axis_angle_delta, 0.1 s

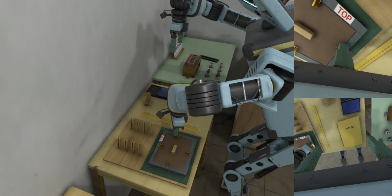R 502 2 1097, 0 0 -100, 0 -100 0, 110. L 403 280 784, 0 0 -100, 42 -91 0, 0. Base. Camera 228 1082 1588, 30 -75 -59, -93 -37 0

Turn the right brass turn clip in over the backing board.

left position: -0.6 0.2 0.0
